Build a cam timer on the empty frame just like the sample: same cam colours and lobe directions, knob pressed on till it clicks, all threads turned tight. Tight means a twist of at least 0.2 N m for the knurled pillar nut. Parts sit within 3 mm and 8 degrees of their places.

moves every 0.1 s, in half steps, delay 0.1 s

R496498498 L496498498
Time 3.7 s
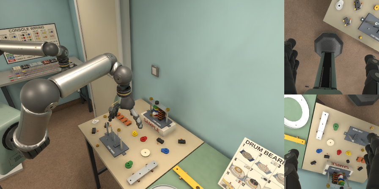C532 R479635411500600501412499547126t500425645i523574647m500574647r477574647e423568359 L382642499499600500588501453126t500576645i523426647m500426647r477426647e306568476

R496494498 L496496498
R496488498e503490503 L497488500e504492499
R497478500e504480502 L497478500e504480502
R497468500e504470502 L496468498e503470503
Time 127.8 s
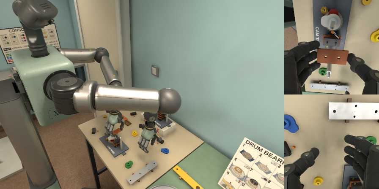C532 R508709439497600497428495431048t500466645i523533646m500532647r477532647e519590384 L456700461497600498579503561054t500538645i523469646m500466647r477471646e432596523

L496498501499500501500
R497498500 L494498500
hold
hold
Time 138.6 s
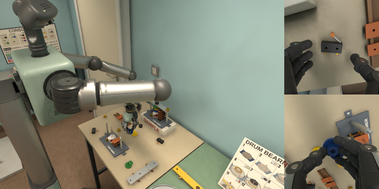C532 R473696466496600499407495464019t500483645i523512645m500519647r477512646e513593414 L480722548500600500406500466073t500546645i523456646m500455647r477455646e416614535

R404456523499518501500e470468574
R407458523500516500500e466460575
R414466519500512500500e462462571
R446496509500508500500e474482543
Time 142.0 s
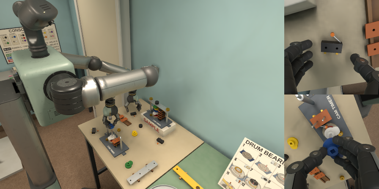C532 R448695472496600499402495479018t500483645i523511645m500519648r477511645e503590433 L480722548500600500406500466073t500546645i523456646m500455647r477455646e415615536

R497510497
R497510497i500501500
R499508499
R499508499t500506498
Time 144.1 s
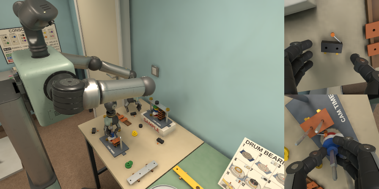C532 R448713473496600499402496479018t500483645i523511645m500518647r477511645e501603434 L480722548500600500406500466073t500546645i523456646m500455647r477455646e415615536

hold
Rt500504499m500495499 L500520497501498501500t500497500i500504500m500503500r500504500e526510466
R499496499t500501500m500499500 L502542496t500493500i500507500m500507500r500507500e539524442
R500496497t500499500i500501500m500501500r500501500 L502540493t500490500i500510500m500510500r500510500e533526448
R500494497 L499524496500500500500t500488500i500511500m500511500r500511500
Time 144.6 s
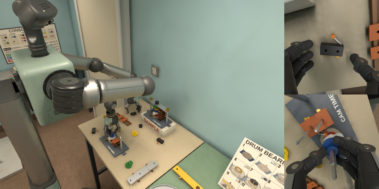C532 R448713473496600499402496479019t500482645i523511645m500519648r477511645e500602434 L480728547499600500406500465066t500543645i523460646m500459647r477459646e420618528

R499490499t500498500i500502500m500501500r500502500 L497510497t500489500i500510500m500511500r500511500
R499484499i500502500m500501500r500502500 Lt500497500i500502500m500502500r500502500
R499478499t500495499i500506500m500505499r500506500 Lt500493499i500504500m500504500r500504500
R499472499t500493500i500510501m500506500r500510501 Lt500491498i500505499m500505499r500504499
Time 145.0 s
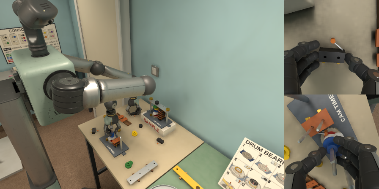C532 R448710472496600500402496479022t500480645i523513645m500520648r477513645e501601434 L481731547500600500406500465048t500534645i523469646m500468647r477468647e421619526

R499472499t500494500i500509501m500504499r500510501 Lm500506499r500505499
R499474499i500507501m500501500 Lt500492498i500505499m500508498r500505499
R500484497 Lm500509499
R500494497m500499500r500502500 Lt500493499
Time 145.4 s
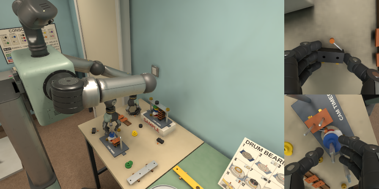C532 R448705473496600500402496479033t500475645i523523646m500525647r477522646e502597434 L481731547500600500406500465045t500530644i523474646m500468647r477473646e421619527

R497498497 Lr500502500
Lm500508499
hold
Lt500494499m500507499r500501500
R499494499t500499500i500502500m500501500r500502500 L495496494t500496499r500500501
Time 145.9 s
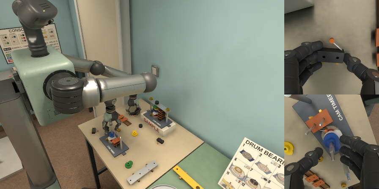C532 R448705472496600499402496479033t500474645i523524646m500524647r477524646e502597434 L481731547500600500406500465044t500530645i523475645m500468647r477474646e421619527

R499474499500498500500t500495500i500505500m500505500r500505500 L492482483500508500500i500499500m500506499
R503452497500496500500t500492500i500508500m500508500r500508500e507460499 L489466470500518500500i500499501
R515444489500484500500t500489500i500511500m500511500r500510500 L486460458500528500500t500497500
R528450477500470500500t500488500i500512500m500511500r500511500 L485466451500534500500r500500499
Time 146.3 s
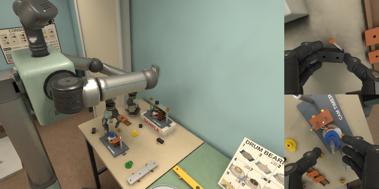C532 R449696472496600499404496473046t500468645i523531647m500531647r477531646e504590433 L479726542500600500403500478045t500530645i523474646m500468647r477474647e415615535

R537464469500464500500t500488500i500512500m500512500r500512500 L485470448500538500500
R541478468500464500500t500489500i500510500m500510500r500511500 L488474451500538500500t500497500i500499500r500499500
R541486471500464500500i500507500 L488478454500536500500m500505499
R539488475501464499500 L488478457499536501500
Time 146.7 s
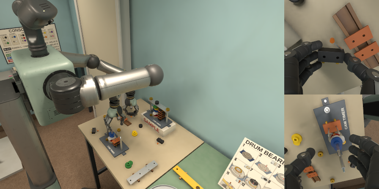C532 R457691466496600499413496451068t500457645i523542647m500542647r477542647e508584426 L476721533500600501400500503045t500531645i523474646m500468647r477473646e412612539

R535490473500464497500 L486478461499536501500t500497499
R535490473499464499500 L486478461500536500500
R534492475500464500500 L488480460500538500500
R532492476500464500500 L489480461500538500500m500506499
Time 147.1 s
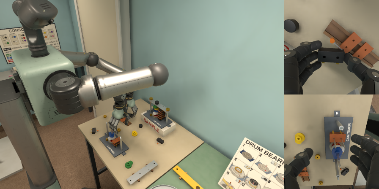C532 R466689460498600498433497426073t500454645i523545647m500544647r477545646e513579416 L474716523500600500406500534045t500531645i523473646m500468647r477473647e411609542

R532494476500464500500 L490482463500536500500t500496499i500501500
R532496476501464499500e510480469 L489482464500536500500r500501500e510482499
R532494476501464499500 L489480464499536501500t500495499m500507499
R531494477500464500500 L489480464499536501500i500501500
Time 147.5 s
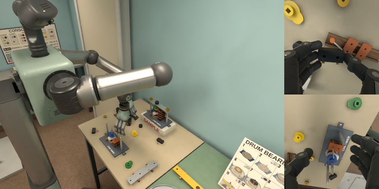C532 R474688455499600498456498410073t500454645i523545647m500544647r477545646e515575409 L471712515500600500419500559045t500531645i523474646m500468647r477473647e412605542

R531496477500464500500 L489482464500536500500
R531496477501464499500 L489482464500536500500
R531496477501464499500 L489482464500538500500t500496500m500506500
R531496477500464500500 L489482467500538500500
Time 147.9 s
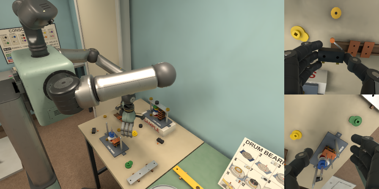C532 R482687450500600498482498402073t500454645i523545647m500544647r477545646e517573402 L469708507500600500439500579045t500531645i523474646m500468647r477474646e413602542

R531496477500462500500e509506459 L489484467500536500500t500497499i500499500
R532496479501462499500e511510452 L487484465500536500500t500498499m500505499r500499500
R532498476501464499500 L489482464500536500500
R532498476500464500500e506506456 L490482466500536500500t500498500i500499500
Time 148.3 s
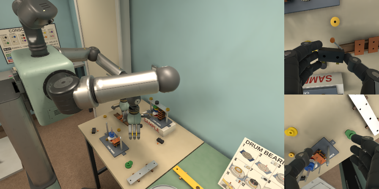C532 R489687445500600499510499401073t500454645i523545647m500544647r477545646e519573392 L467705500500600500463500593045t500532645i523474646m500468647r477473647e415599541

R531498477500464500500e506518451 L489482467501536501500t500497500m500505499
R532498476500464500500e503512456 L487482465501538501500t500495499i500501500m500506499r500501500
R535498476500464500500e502498460 L489482464500538500500t500494499
R538498476501462499500e500504456 L489482464500536500500
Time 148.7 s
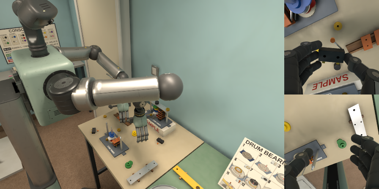C532 R497687440500600499537499407073t500454645i523545647m500544647r477545646e519575382 L465701493500600500491500600045t500531645i523474646m500469647r477473647e418596539

R536498475501464499500e499514455 L487482465500536500500t500495499
R537498472500464500500 L487482465500536500500t500496499
R542498469500464500500 L487482463499536501500t500497499i500499500m500505499r500499500e516480488
R545498469500466500500e495508456 L487482463499536501500
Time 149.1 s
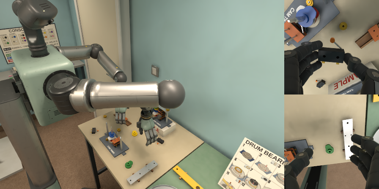C532 R506687434500600500561500421073t500454645i523545647m500544647r477545646e519576372 L463698485500600500518500598045t500531645i523474646m500468647r477474646e422593536

R542502472500470500500e496516457 L486480461500538500500t500498500
R532506476500476500500 L485480460500538500500t500497500
R516504488501486499500 L486480461500536500500t500495500i500501500m500506499r500501500
R503502497 L485480460500536500500t500494499
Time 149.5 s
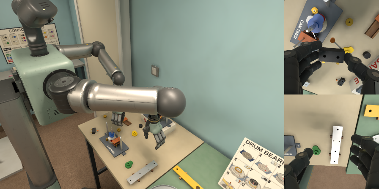C532 R514688429500600500574500433073t500454645i523545647m500544647r477545646e518579365 L460694476500600500546500589045t500532645i523474646m500469647r477473647e426589532

L485478457500536500500t500495499
L483478455500536500500t500496499
L484476450500536500500t500497499i500499500m500505499r500499500
L482478448500536500500t500498499
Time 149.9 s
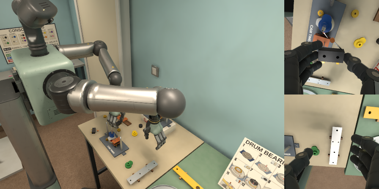C532 R514688429500600500575500433073t500454645i523545647m500544647r477545646e518579365 L458689466500600500568500573045t500531645i523474646m500468647r477474646e431585526

L485502457500528500500
L490528471500518500500
L493544487t500495499i500501500m500506499r500501500
L496546498t500494499
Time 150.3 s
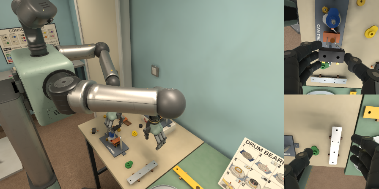C532 R514688429500600500574500433073t500454645i523545647m500544647r477545646e518579365 L456693459500600500579500562045t500532645i523474646m500469647r477473647e434589521

L496530501t500493499i500502500m500507499
hold
Lt500495499m500506499
Lt500497500i500499500
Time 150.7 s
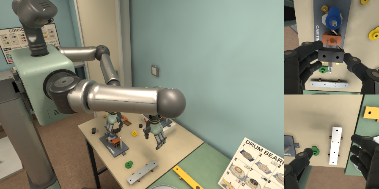C532 R514688429500600500574500433073t500454645i523545647m500544647r477545646e518579365 L455697459500600500578500562045t500531645i523475646m500468647r477474646e434591521

Lt500498500m500506499r500499500
Li500498500m500505499
R496496504 Lt500498500
L500498503
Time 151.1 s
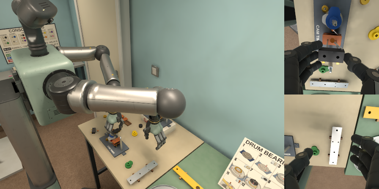C532 R514688429500600500574500433073t500454645i523545647m500544647r477545646e518579365 L456697459500600500578500562045t500532645i523474646m500468647r477473647e434591521

hold
Lt500497499m500505499
Lt500496499
hold
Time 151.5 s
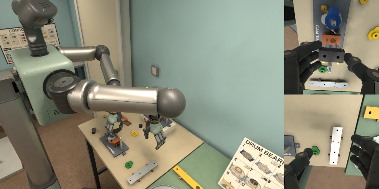C532 R514688429500600500574500433073t500454645i523545647m500544647r477545646e518579365 L456697460500600500578500562045t500532645i523473646m500469647r477473647e434591521

L494500500
L496502501503500503500t500496499i500501500m500506499
L496506501504500504500
L497508500
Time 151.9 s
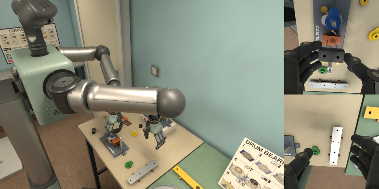C532 R514687429500600500574500433073t500454645i523545647m500544647r477545646e518579365 L456698460498600502578501562045t500531645i523474646m500469647r477473647e435592519

L497510500
L496510501
R496498501 L496506501
hold
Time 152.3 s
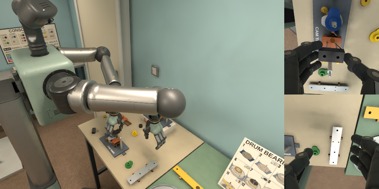C532 R514688429500600500574500433073t500454645i523545647m500544647r477545646e518579365 L456700460498600502578500562045t500531645i523474646m500469647r477473647e435593519

L497500500
hold
hold
hold
L497512500499500501500
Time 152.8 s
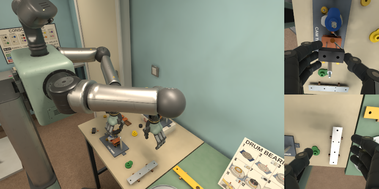C532 R514688429500600500574500433073t500454645i523545647m500544647r477545646e518579365 L456700460498600502578500562045t500531645i523474646m500469647r477473647e435593519

L496528501
L496538501
L497540500
L497540500r500501500
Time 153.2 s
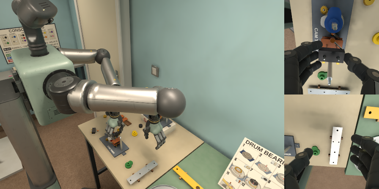C532 R514688429500600500574500433073t500454645i523545647m500544647r477545646e518579365 L456707460497600501578502562045t500532645i523474646m500469647r477473647e435599518

L497538500
L496530501
L497520500
L497508500
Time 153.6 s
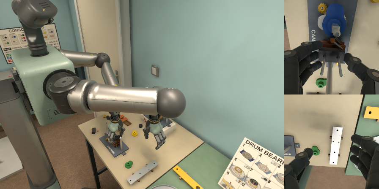C532 R514688429500600500574500433073t500454645i523545647m500544647r477545646e518579365 L456715460497600501578502562045t500532645i523474646m500469647r477474646e434603516

hold
hold
Lt500498500m500503500
L496496501t500499500m500500501
Lt500501500i500499500m500499500r500499500
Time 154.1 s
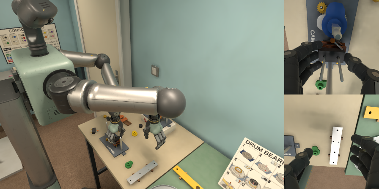C532 R514688429500600500574500433073t500454645i523545647m500544647r477545646e518579365 L456715460497600501578501562046t500532645i523474646m500468647r477474646e434603516

L497494500
L497490500t500501500i500498500m500499499r500498500
L497486500t500502500i500498500m500498500r500498500
L497482500t500505500i500494500m500495500r500494500
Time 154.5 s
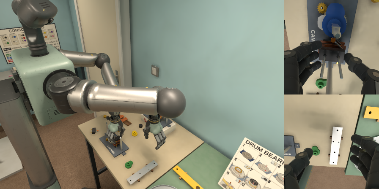C532 R514688429500600500574500433073t500454645i523545647m500544647r477545646e518579365 L456714460497600501578501562049t500534645i523473646m500467647r477472647e434602517

L497480500t500507500i500491500m500494500r500491500
L499486501t500505500i500492500m500497500e504486502
hold
Lt500501500i500497500
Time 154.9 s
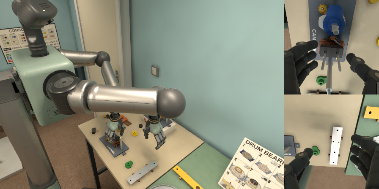C532 R514688429500600500574500433073t500454645i523545647m500544647r477545646e518579365 L456711460497600501578501562059t500539645i523465646m500463647r477464647e435600517

hold
L497496500t500501499i500498500m500499499r500498500
L496474498t500505499i500495500m500495499r500494500
L496446501t500508500i500491500m500492500r500491500
L497426514t500511500i500489500m500490500r500489500
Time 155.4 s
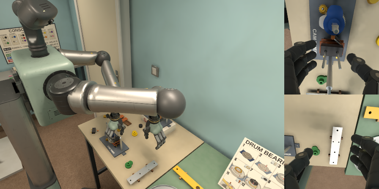C532 R514688429500600500574500433073t500454645i523545647m500544647r477545646e518579365 L456707460497600501578501562063t500541645i523461646m500460646r477461647e435596518

L497422532500498500500t500509500i500491500m500491500r500491500
L496446572i500494500
L494480609499498501500
L495498627497498500500t500502500e431478582
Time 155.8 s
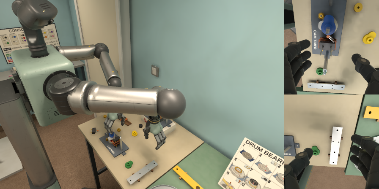C532 R514688429500600500574500433073t500454645i523545647m500544647r477545646e518579365 L455694471497600501578501563082t500550645i523451647m500451647r477451647e427587531

L494502630499496499500e432478574
L492508627500496500500
L493512626500496500500
L495520622499496499500
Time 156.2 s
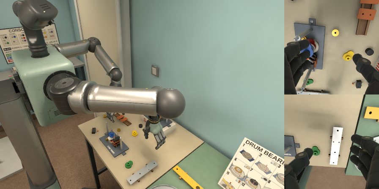C532 R514688430500600500574500433073t500454645i523545647m500544647r477545646e518580365 L455695496497600500576502565083t500551645i523450647m500450646r477450647e415584543

L495532622499496499500
L494546614499496499500e459516524
L493562602
L495574578500498500500
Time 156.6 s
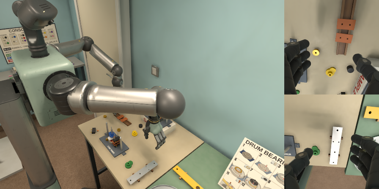C532 R514687429500600500574500433073t500454645i523545647m500544647r477545646e518579365 L454704525498600498574503567083t500551645i523450647m500450646r477450647e402588552

L496576549500498500500e496564496
L496568525e495562494
L495552507
L497526500
